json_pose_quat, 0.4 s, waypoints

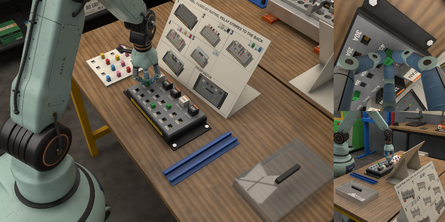R 424 103 75, 5 -1 -100, 99 -15 5, 11, tips 0 -14 146, 11 6 146, -13 7 146. Base. Camera -138 -516 861, 48 45 -76, 68 -73 0
{"arm": {"position": [0.424, 0.103, 0.075], "rotation": [0.018, 0.757, 0.653, 0.016], "gripper": 0.011, "thumb": [0.000, -0.014, 0.146], "index": [0.011, 0.006, 0.146], "middle": [-0.013, 0.007, 0.146]}, "base": [0.000, 0.000, 0.000]}

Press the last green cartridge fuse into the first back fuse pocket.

{"arm": {"position": [0.424, 0.103, 0.081], "gripper": 0.000, "thumb": [0.000, -0.007, 0.143], "index": [0.003, 0.001, 0.142], "middle": [-0.003, 0.002, 0.141]}, "base": [-0.001, 0.000, 0.000]}
